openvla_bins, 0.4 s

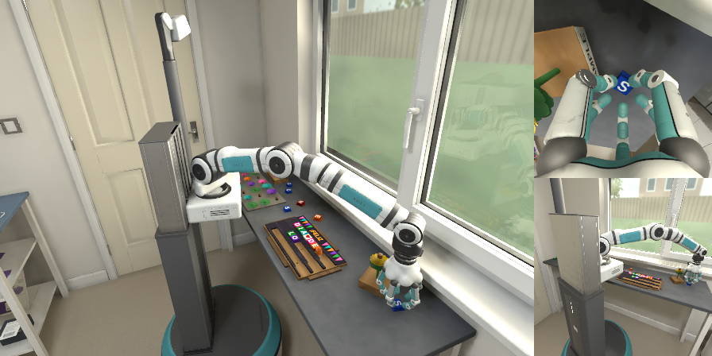R 398 362 912, 6 90 42, -23 42 -88, 39, tips 0 -27 146, 26 -9 146, 16 22 146, -17 22 146, -27 -8 146. Base. Camera 776, -6 -90 -42

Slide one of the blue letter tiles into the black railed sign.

128 130 130 128 128 128 63 128 128 128 128 128 128 128 128 128 128 128 128 128 128 128 128 128 128
